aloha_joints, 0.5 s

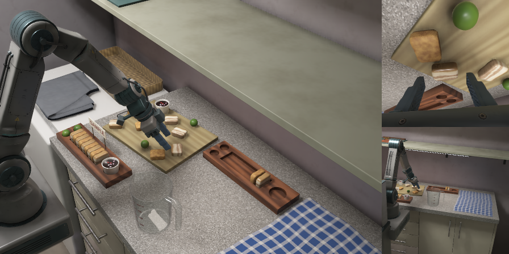R joints -2 20 -1 124 -59 19 88, 557 -55 72, 43 -28 -86, 55 83 0, 64. Torso joints 538. Base. Camera -56 -1026 979, 48 65 -60, 81 -59 0
[-0.038, 0.345, -0.022, 2.164, -1.032, 0.335, 1.543, 0.58, 0.538, 0.000, 0.000, 0.000]

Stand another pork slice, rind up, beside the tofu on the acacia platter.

[-0.039, 0.414, -0.048, 2.142, -1.143, 0.293, 1.643, 0.58, 0.538, 0.000, 0.000, 0.000]
